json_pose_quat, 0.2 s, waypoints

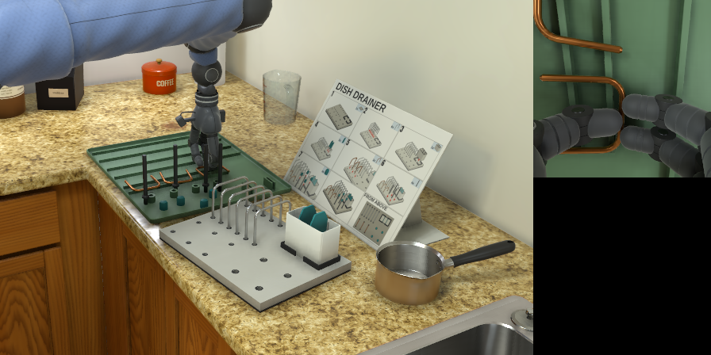R 890 -26 15, 0 -1 -100, 46 89 -1, 0, tips 0 -12 158, 15 9 160, -15 9 160. Base. Camera -488 -1189 839, 74 52 -43, 59 -81 4
{"arm": {"position": [0.890, -0.026, 0.015], "rotation": [0.003, 0.237, 0.971, -0.003], "gripper": 0.000, "thumb": [0.000, -0.012, 0.158], "index": [0.015, 0.009, 0.160], "middle": [-0.015, 0.009, 0.160]}, "base": [0.000, 0.000, 0.000]}

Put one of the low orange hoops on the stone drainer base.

{"arm": {"position": [0.890, -0.026, 0.017], "thumb": [0.000, -0.010, 0.157], "index": [0.015, 0.007, 0.160], "middle": [-0.015, 0.008, 0.159]}}
